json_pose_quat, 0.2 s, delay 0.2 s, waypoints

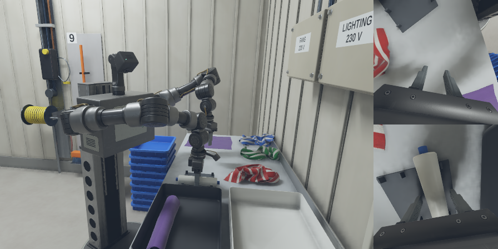R 494 57 24, 0 0 -100, 43 -90 0, 68. L 400 307 127, 0 0 -100, -94 34 0, 40. Base. Camera 1002 -817 558, -53 81 -25, 83 55 1
{"right": {"position": [0.494, 0.057, 0.024], "rotation": [0.001, -0.976, -0.219, 0.002], "gripper": 0.068}, "left": {"position": [0.400, 0.307, 0.127], "rotation": [0.000, -0.577, 0.817, 0.000], "gripper": 0.040}, "base": [0.000, 0.000, 0.000]}

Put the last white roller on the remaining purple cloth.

{"right": {"position": [0.494, 0.057, 0.025], "gripper": 0.063}, "left": {"rotation": [-0.002, -0.577, 0.817, 0.006]}, "base": [0.000, 0.000, -0.001]}
